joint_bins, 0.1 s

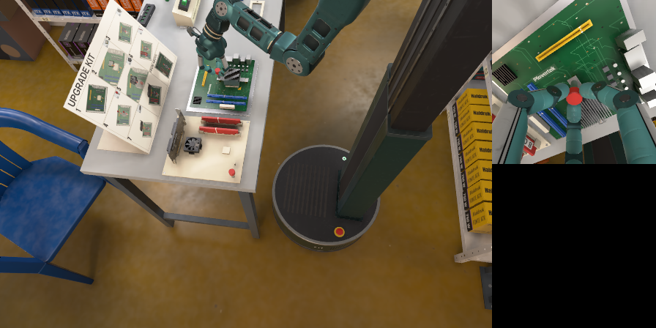R joints 28 13 92 33 -82 125, 470 -137 69, 0 0 -100, -87 -49 0, 16, tips 0 -16 153, 14 8 153, -15 9 153. Torso joints 823. Base. Camera 158 593 968, 15 -39 -91, -98 -18 -9

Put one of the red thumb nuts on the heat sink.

123 124 133 109 141 163 23 128 127 128 129 128 128 127 128 128 128 128 128 128
